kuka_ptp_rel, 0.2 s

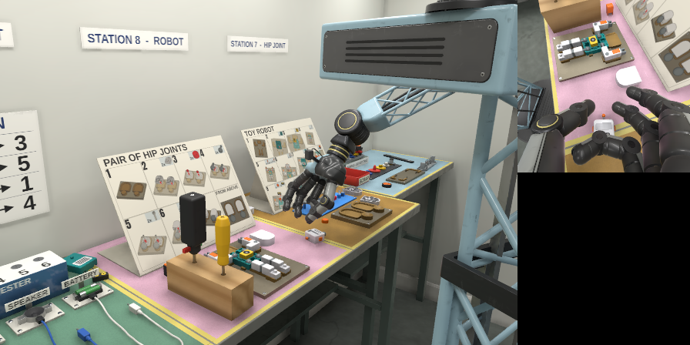R joints 64 98 53 107 -67 41 18, 551 6 90, -10 59 -80, 99 8 -6, 28, tips 0 -27 176, 30 46 178, 0 24 178, -30 -25 119. Torso joints 820. Camera -384 599 510, 87 -42 -27, -43 -90 1

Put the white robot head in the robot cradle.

PTP_REL {A1 2.90, A2 3.11, A3 1.33, A4 -2.87, A5 2.57, A6 3.21, A7 -9.02}
GRIP(27.8)
